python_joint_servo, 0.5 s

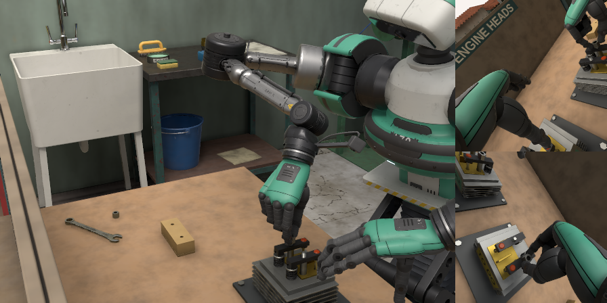R joints 114 42 -105 130 58 -67 79, 433 -26 916, -1 1 -100, 95 32 -1, 3, tips 15 32 124, 16 57 126, 6 44 63, -10 42 56, -22 41 52. L joints 28 35 3 119 73 -81 -25, 503 189 965, 24 -25 -94, -57 75 -35, 96, tips 15 12 123, 21 -106 124, 4 -106 125, -13 -107 122, -28 -104 102. Torso joints 206. Base. Camera 1060 577 1441, -58 -72 -38, -78 63 -2
right.servo_j([1.992, 0.730, -1.836, 2.268, 1.016, -1.177, 1.370])
right.gripper.move(0.003)
right.move_thumb(0.015, 0.032, 0.124)
right.move_index(0.016, 0.057, 0.126)
right.move_middle(0.006, 0.044, 0.063)
right.move_ring(-0.010, 0.042, 0.056)
right.move_little(-0.022, 0.041, 0.052)
left.servo_j([0.493, 0.616, 0.051, 2.084, 1.266, -1.406, -0.435])
left.gripper.move(0.096)
left.move_thumb(0.015, 0.012, 0.123)
left.move_index(0.021, -0.106, 0.124)
left.move_middle(0.004, -0.106, 0.125)
left.move_ring(-0.013, -0.107, 0.122)
left.move_little(-0.028, -0.104, 0.102)
torso.move(0.206)
base.move(0.000, 0.000, 0.000)

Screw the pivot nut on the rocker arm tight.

right.servo_j([2.027, 0.310, -1.841, 2.004, 1.327, -1.792, 2.431])
right.gripper.move(0.000)
right.move_thumb(0.016, 0.042, 0.121)
right.move_index(0.018, 0.044, 0.121)
right.move_middle(0.006, 0.045, 0.063)
right.move_ring(-0.010, 0.044, 0.055)
right.move_little(-0.022, 0.042, 0.051)
left.servo_j([0.489, 0.616, 0.053, 2.086, 1.266, -1.406, -0.436])
